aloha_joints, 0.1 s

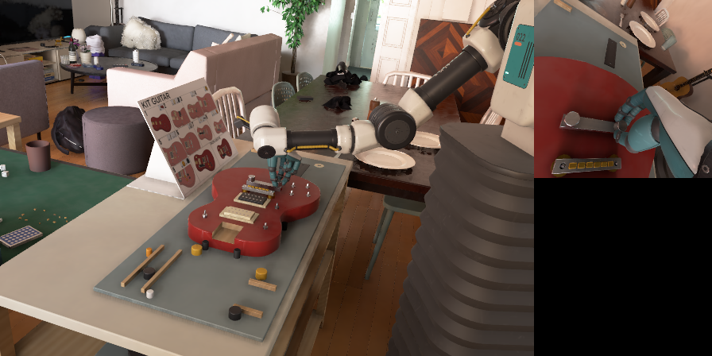R joints 36 0 48 -28 -108 129, 473 -328 79, 0 -1 -100, -67 -74 0, 11, tips 13 34 124, 23 59 124, 5 60 124, -10 43 56, -22 41 51. Torso joints 444. Base. Camera 607 864 604, -8 -91 -40, -100 5 9
[0.627, 0.003, 0.843, -0.497, -1.892, 2.250, 0.12, 0.013, 0.034, 0.124, 0.023, 0.059, 0.124, 0.005, 0.060, 0.124, -0.010, 0.043, 0.056, -0.022, 0.041, 0.051, 0.444, 0.000, 0.000, 0.000]

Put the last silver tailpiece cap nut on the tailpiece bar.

[0.597, -0.005, 0.887, -0.529, -1.875, 2.183, 0.00, 0.015, 0.041, 0.122, 0.023, 0.057, 0.123, 0.005, 0.056, 0.122, -0.010, 0.043, 0.056, -0.021, 0.041, 0.051, 0.444, 0.000, 0.000, 0.000]
